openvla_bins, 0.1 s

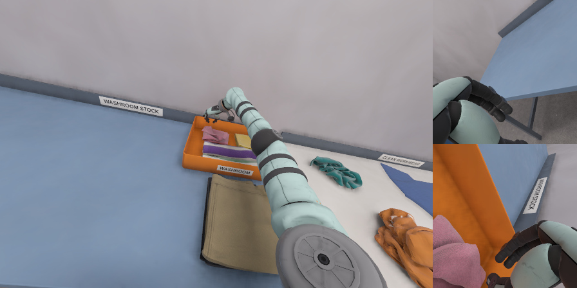R -26 -123 779, -7 49 87, -98 -20 4, 17, tips 14 27 102, 18 55 104, 3 59 104. L -571 166 -35, -33 69 64, 63 67 -40, 36, tips 13 -15 105, 17 -63 105, 3 -63 105. Base. Head -46 23. Camera 1246, 21 -80 -56

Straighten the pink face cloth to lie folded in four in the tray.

120 128 129 128 128 128 72 127 117 130 129 135 129 128 132 129 128 128 128 128 128 128 114 128 128 128 128 128 128 128 128 128 128 128 128 128 128
